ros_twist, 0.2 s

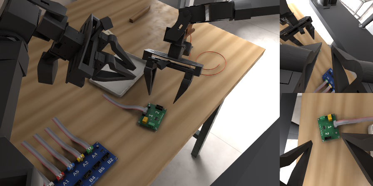R 405 -14 57, -23 45 -86, 90 44 -1, 66. L 395 109 219, -50 -61 -61, -77 64 0, 22. Camera 136 309 530, 49 -44 -75, -64 -77 3

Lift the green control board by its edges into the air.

right_twist: {linear: {x: 0.011, y: 0.013, z: -0.026}, angular: {x: 0.03, y: 0.02, z: -0.06}}
right_gripper: {position: 0.066}
left_twist: {linear: {x: 0.000, y: -0.002, z: -0.003}, angular: {x: 0.00, y: 0.02, z: 0.01}}
left_gripper: {position: 0.022}
